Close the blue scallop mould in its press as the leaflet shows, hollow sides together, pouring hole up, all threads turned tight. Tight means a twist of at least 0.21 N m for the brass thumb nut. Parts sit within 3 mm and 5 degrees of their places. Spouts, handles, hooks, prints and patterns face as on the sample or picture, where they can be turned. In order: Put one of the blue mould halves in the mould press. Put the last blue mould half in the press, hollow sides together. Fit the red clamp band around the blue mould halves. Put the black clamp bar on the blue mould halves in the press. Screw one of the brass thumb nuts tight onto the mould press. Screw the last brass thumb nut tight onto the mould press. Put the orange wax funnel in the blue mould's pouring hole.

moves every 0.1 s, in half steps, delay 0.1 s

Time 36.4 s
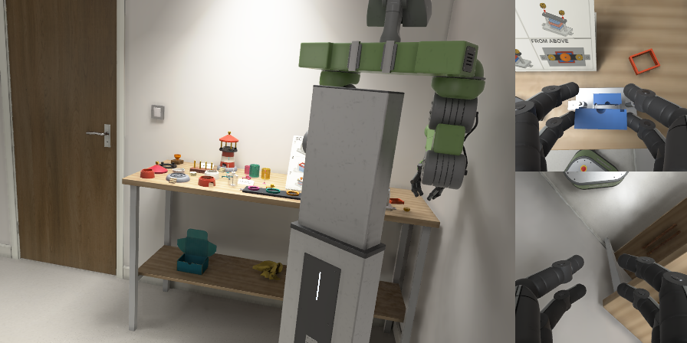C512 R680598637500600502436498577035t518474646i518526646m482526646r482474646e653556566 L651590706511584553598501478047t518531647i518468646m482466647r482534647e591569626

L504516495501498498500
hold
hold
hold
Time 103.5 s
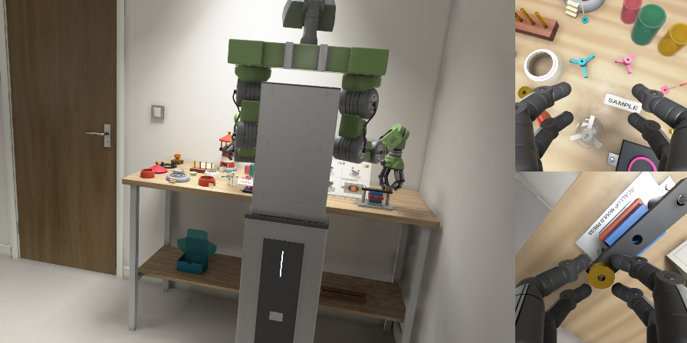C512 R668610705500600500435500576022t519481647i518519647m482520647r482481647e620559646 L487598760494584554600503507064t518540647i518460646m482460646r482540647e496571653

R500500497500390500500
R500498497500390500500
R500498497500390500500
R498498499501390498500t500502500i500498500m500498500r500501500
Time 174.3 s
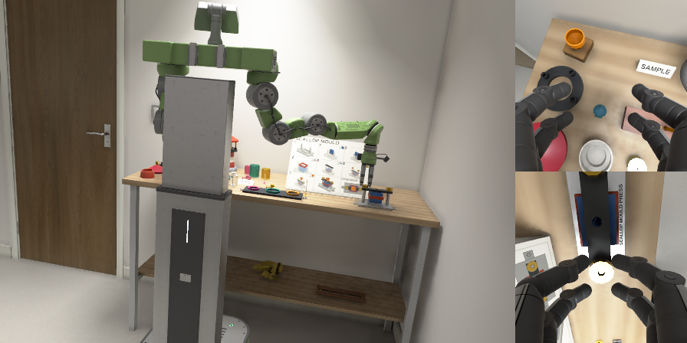C512 R640607711500600500483500401022t519481647i518519647m482519647r482481647e567541688 L405598817496584554600503503064t518540647i518460646m482460646r482540647e411568710

R497498498500400500500
R497498498502400501500
R497498498500406500500
R498502499500438500500
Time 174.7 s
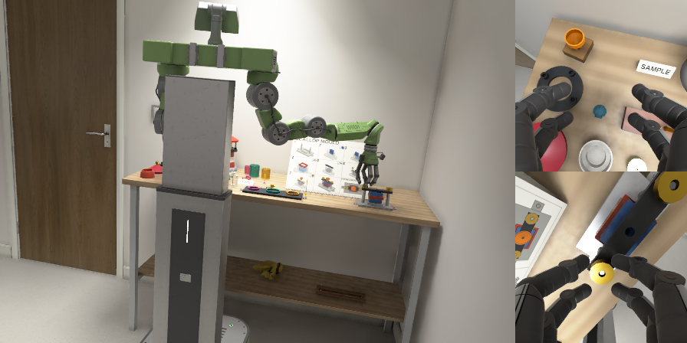C512 R640607711499600500558500419022t519481647i518519647m482519647r482481647e567545688 L405598817496584554600503503064t518540647i518460646m482460646r482540647e411568710

R498506499
R498508499
R497510498
Re497552500
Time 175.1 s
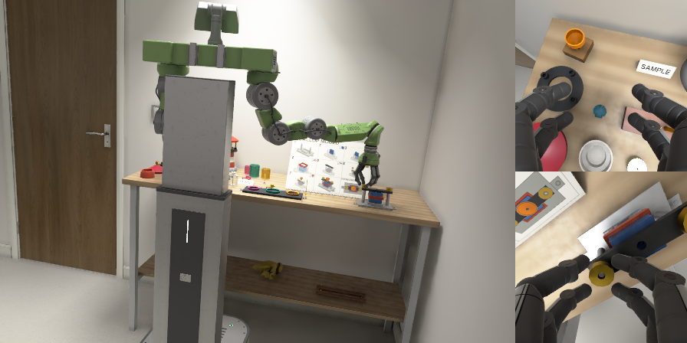C512 R640609711499600500572500431022t519481647i518519647m482519647r482481647e567546688 L405598817496584554600503503064t518540647i518460646m482460646r482540647e411568710

R497500498501500498500
hold
hold
hold
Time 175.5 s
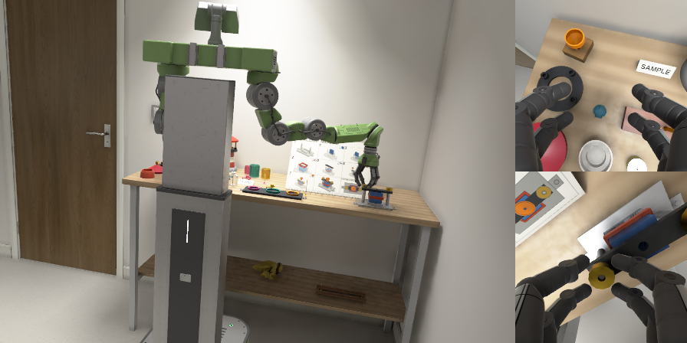C512 R640610711500600500572500431022t519481647i518519647m482519647r482481647e566546688 L405598817496584554600503503064t518540647i518460646m482460646r482540647e411568710

hold
Rt500505500i500495500m500494500r500505500
hold
Rt500505500i500495500m500494500r500505500
Rt500505500i500495500m500494500r500505500
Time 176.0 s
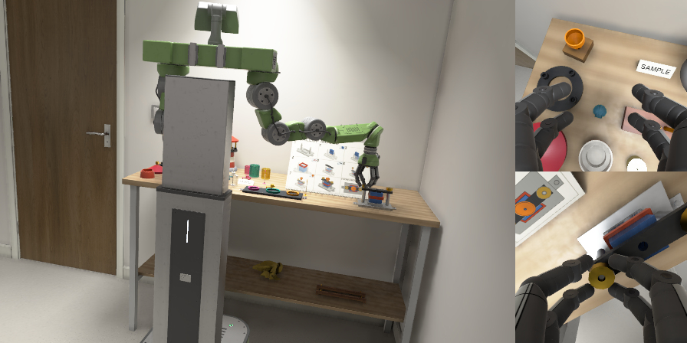C512 R640610711500600500572500431014t519485647i518515647m482515647r482485647e566546688 L405598817496584554600503503064t518540647i518460646m482460646r482540647e411568710

Rt500505500i500495500m500494499r500505500
Rt500505500i500495500m500499499r500505500
Rt500506500i500497500r500505500
Rt500506499i500500499r500500499
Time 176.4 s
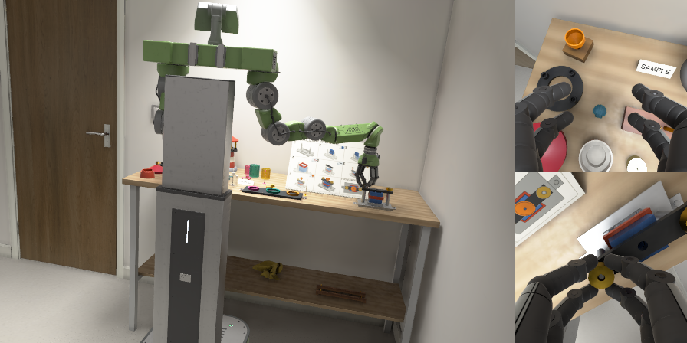C512 R640610711500600500572500431004t519491647i518511647m482513647r482489647e566546688 L405598817496584554600503503064t518540647i518460646m482460646r482540647e411568710

Rt500506497i500490496m500489496r500510496
Rt500517490i500473485m500472486r500526485
Rt500526482i500460472m500459473r500539473
Rt499527481i500459469m500460470r500540470
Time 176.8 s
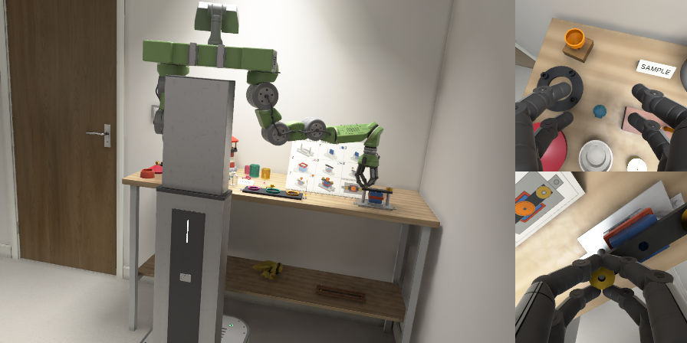C512 R640610711500600500572500431000t519496645i518508645m482507645r482493645e566546688 L405598817496584554600503503064t518540647i518460646m482460646r482540647e411568710

Rm500464472r500537472
Rt498525483i500461472m500466474r500534474
Ri500461471
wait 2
R497494500
R497496500500508500500
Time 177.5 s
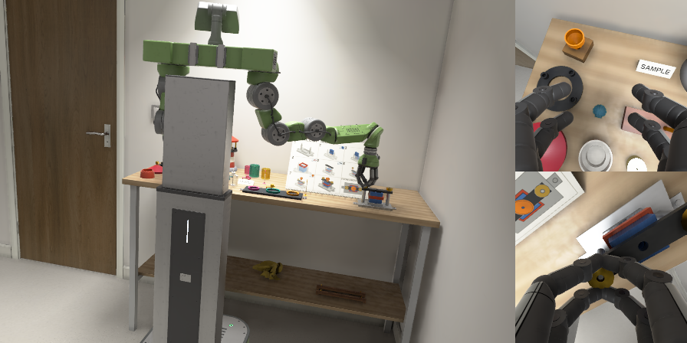C512 R640610711500600500573500431000t520497644i518507645m482503644r482498644e566547688 L406598817496584554600503503064t518540647i518460646m482460646r482540647e411568710

R497498500500540500500
R496498502500576500500
R496500502500598500500
R496500505500602500500t498521486i500462471m500464473
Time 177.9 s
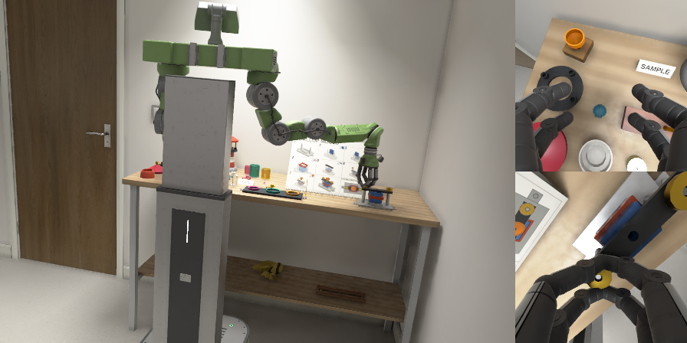C512 R640610710500600500546500411000t520501642i518506645m482505644r482499643e566545688 L406598817496584554600503502064t518540647i518460646m482460646r482540647e411568710

R498502506500604500500m500463472
R498502509503598500500
R501502508503566500500i500461470
Rr500529476
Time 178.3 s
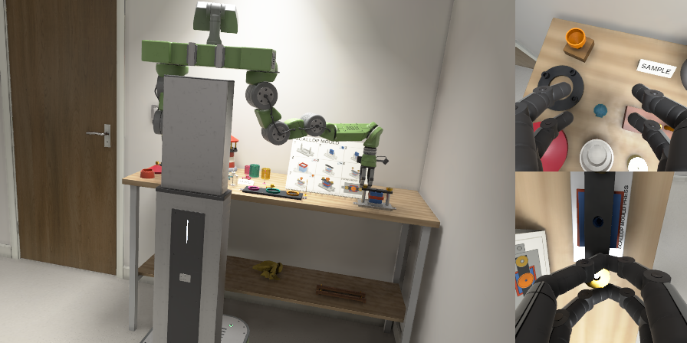C512 R640610710500600500481500402000t521500643i518507646m482509645r482503642e566542688 L405598817496584554600503502064t518540647i518460646m482460646r482540647e411568710

Rm500458470
Rr500528477
Ri500461470r500527478
R503500510500502500500t498512492i500470480m500467480r500518487
R503496510t498495500i500492494m500489494r500496500
R503494510t498482504i500509500m500506500r500480505
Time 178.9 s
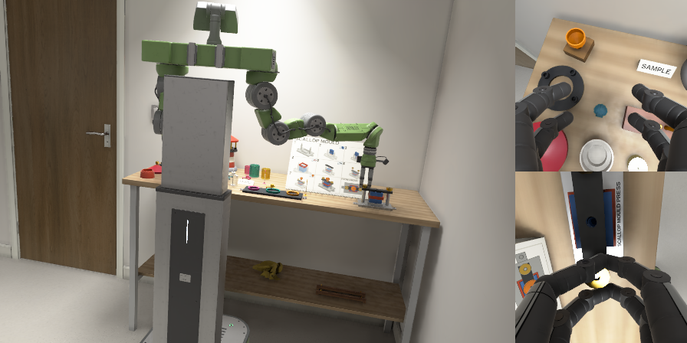C512 R640610710500600500476500403000t521501642i518506646m482511647r482503641e566542688 L405598817496584554600503503064t518540647i518460646m482460646r482540647e411568710

R503490510t498481505i500512501m500507500r500477506
R504486511t498479506i500514502r500474507
R505488514t498479506i500507501r500472507
R504490515t498480505r500471506
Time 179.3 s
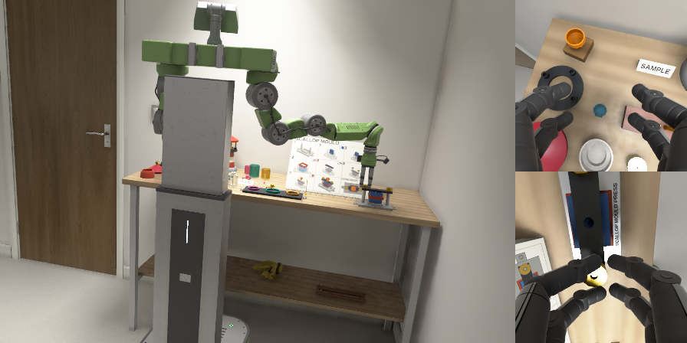C512 R640609709500600500475500403008t520493642i518517646m482517647r482497642e566542688 L405598817496584554600503502064t518540647i518460646m482460646r482540647e411568710

R505488516t498480506r500470506
Rt498492502r500483503
Rt500505500r500505500
Rt500508499r500511499
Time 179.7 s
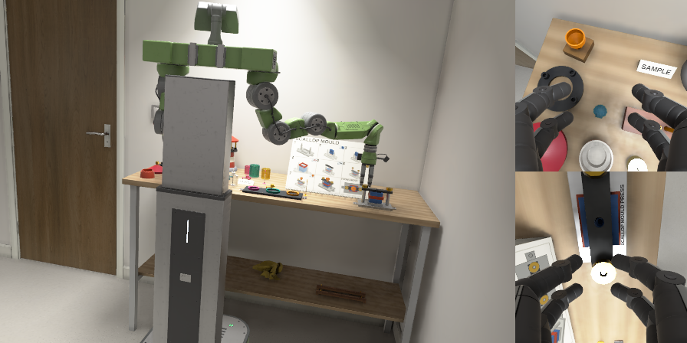C512 R641608712500600500475500403031t518472648i518519647m482519647r482469648e567541688 L405598818496584554600503503064t518540647i518460646m482460646r482540647e411568710

Rr500511499
Rt500503499r500506499
R496498499
R497496500 L496502505t500499500i500501500m500501500r500499500e500490503
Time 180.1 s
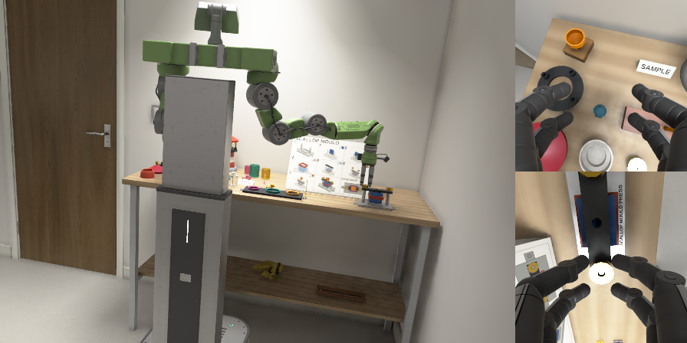C512 R640607711500600500475500403023t518480647i518519647m482519647r482480647e566541688 L405598817496584554600503503064t518540647i518460646m482460646r482540647e411568710

R497488500 L495502514t500495500i500507500m500507500r500493500
R494480498501500496500e490506497 L487500528500498500500t500498500i500502500m500502500r500498500e498490509
R486476495502500491500 L477504543501498498500t500497500i500504500m500504500r500496500
R478472493505500484500 L467502563501496498500i500501500m500501500r500499500
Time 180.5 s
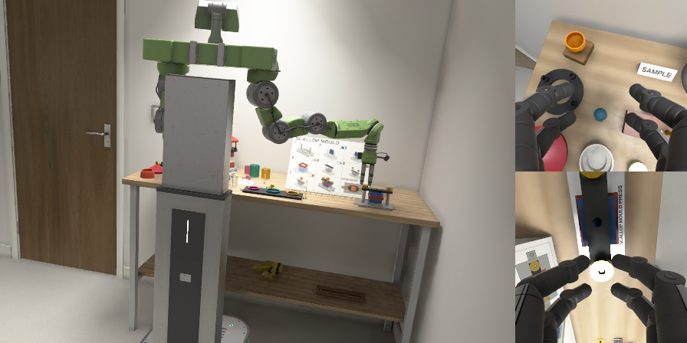C512 R640606711501600500475501403022t518481647i518519647m482519647r482481647e566540688 L405598820496584554600503503058t518537647i518464646m482464646r482536647e411566712

R472470491507500478500 L459506584501496498500t500499500
R463476489509500472500 L456508597502496497500
R460484487511500466500 L454508603504496498500
R456490485512500464500 L456512597504496498500
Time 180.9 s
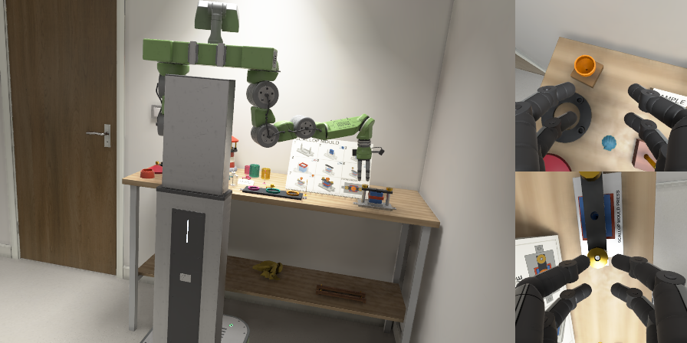C512 R636600710516599505476509403022t518481647i518519647m482519647r482481647e552546684 L398600836496584554600501505056t518536647i518464646m482464646r482536647e408562727

R456494485512500464500 L463520582503496500500
R459496484511500466500 L470526563503496500500
R465500486509500472500 L480528543
R476498489506500479500 L489524524503498500500
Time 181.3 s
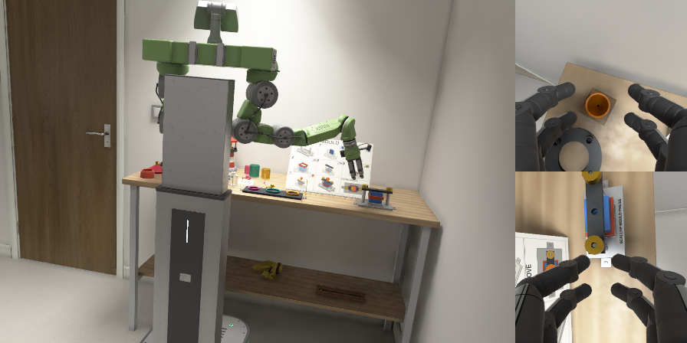C512 R628598708541590513480523405022t518481647i518519647m482519647r482481647e530557677 L390604854495584555600500508056t518536647i518464646m482464646r482536647e404557743

R485500494504500488500 L496520509
R491502496502500494500 L499514502
hold
R500500497 L501500498
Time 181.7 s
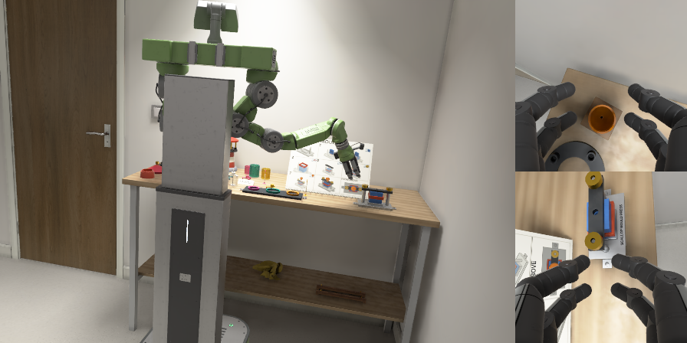C512 R625598706551585516483528406022t518481647i518519647m482519647r482481647e521561674 L388608858495583555600500509056t518536647i518464646m482464646r482536647e403557746

hold
hold
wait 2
R501500496 L497498498
hold
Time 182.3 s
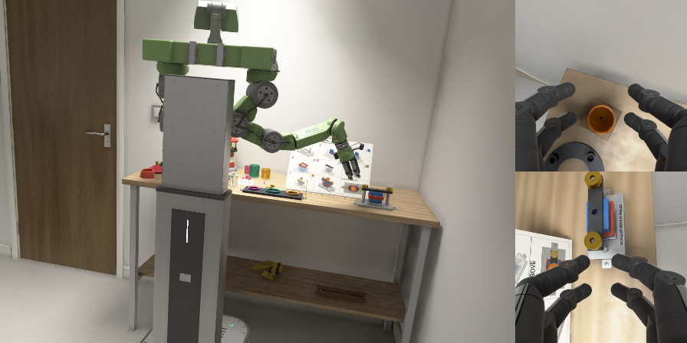C512 R625598706551585516483528406022t518481647i518519647m482519647r482481647e521561674 L388609858495583555600500509056t518536647i518464646m482464646r482536647e403557746

hold
hold
Re497488500 L502508497e500492500
L504518495
L504530495
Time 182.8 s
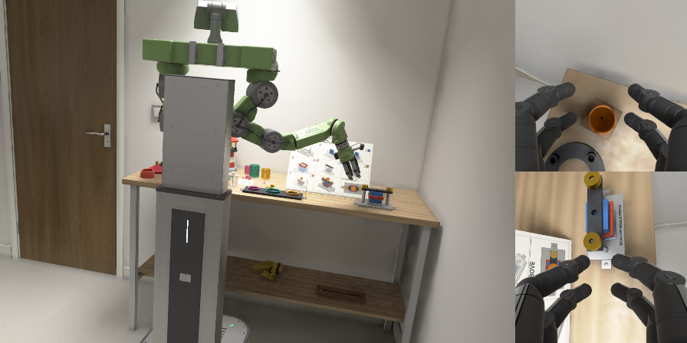C512 R625598706550585516483528406022t518481647i518519647m482519647r482481647e521561674 L388609858495583555600500509056t518536647i518464646m482464646r482536647e403557746

R498504499 L502538494
L501534496
L501530496
R500498497 L501522496
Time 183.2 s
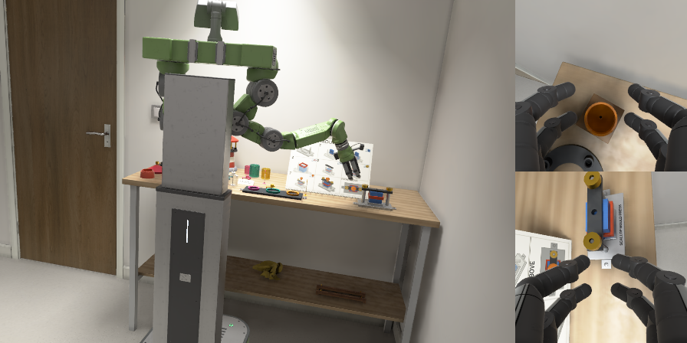C512 R625598706551585516483528406022t518481647i518519647m482519647r482481647e521560674 L389617857495583555600500509056t518536647i518464646m482464646r482536647e403559746

L500514497
hold
hold
hold
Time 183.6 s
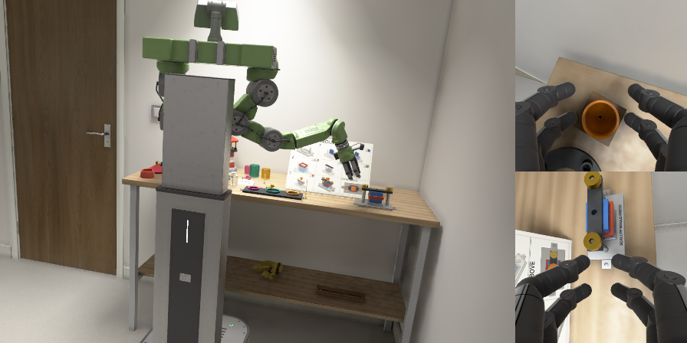C512 R625598706551585516483528406022t518481647i518519647m482519647r482481647e521560674 L389620857495583555600500509056t518536647i518464646m482464646r482536647e403560746

hold
Lt500497500i500503500m500503500r500497500
Lt500495500i500505500m500505500r500495500
Lt500495500r500495500
Lt500495500i500505500m500505500r500495500
Lt500495500i500505500m500505500r500495500
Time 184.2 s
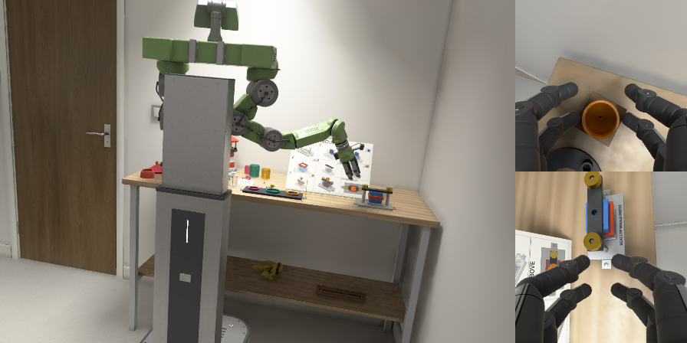C512 R625598706551585516483528406022t518481647i518519647m482519647r482481647e521560674 L389620857495583555600500509047t518531647i518468646m482469646r482531647e403560746

Lt500497499r500495499
Lt500496499i500506499m500506499r500493499
Lt500499500i500501500m500502500r500498500
Lt500497500i500505499m500506499r500495499
